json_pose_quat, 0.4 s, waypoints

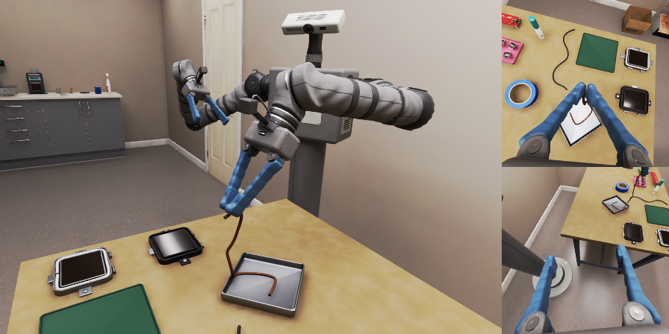R 375 -216 264, 18 74 -65, 98 -9 17, 124. L 797 230 209, 56 -19 -81, -32 -95 0, 3. Camera 1174 542 445, -77 -56 -31, -59 81 3
{"right": {"position": [0.375, -0.216, 0.264], "rotation": [0.221, -0.647, -0.637, -0.357], "gripper": 0.124}, "left": {"position": [0.797, 0.230, 0.209], "rotation": [0.050, 0.938, -0.154, 0.306], "gripper": 0.003}}

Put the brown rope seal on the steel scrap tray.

{"right": {"rotation": [0.222, -0.647, -0.637, -0.357]}, "left": {"position": [0.775, 0.306, 0.154], "rotation": [0.051, 0.936, -0.160, 0.310], "gripper": 0.000}}
